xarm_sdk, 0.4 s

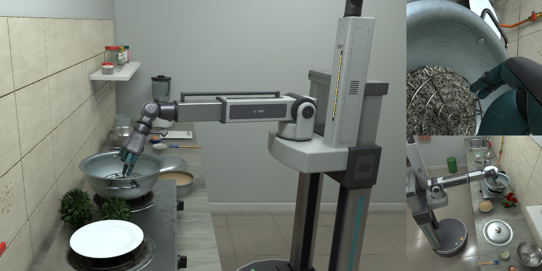R 784 80 218, 32 -15 -93, 35 94 -3, 68, tips 15 5 122, 24 89 123, 7 89 123, -9 31 77, -18 32 69. Base. Camera 920 1499 756, -27 -92 -28, -96 28 3
arm.set_servo_cartesian([784.1, 80.1, 218.3, -178.1, 20.8, 160.3])
arm.set_gripper_position(624)
arm.move_thumb(14.9, 5.5, 122.2)
arm.move_index(23.7, 89.0, 122.9)
arm.move_middle(6.6, 88.7, 122.9)
arm.move_ring(-8.6, 31.0, 77.4)
arm.move_little(-18.1, 31.9, 68.6)
base.move(0.0, 0.0, 0.0)

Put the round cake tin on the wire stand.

arm.set_servo_cartesian([757.9, 60.7, 282.2, -172.6, 20.1, 169.4])
arm.set_gripper_position(617)
arm.move_thumb(14.9, 6.0, 122.3)
arm.move_index(23.7, 89.3, 123.0)
arm.move_middle(6.6, 88.7, 123.0)
arm.move_ring(-8.5, 30.8, 77.3)
arm.move_little(-18.0, 32.6, 70.0)
base.move(0.1, -0.1, 0.0)
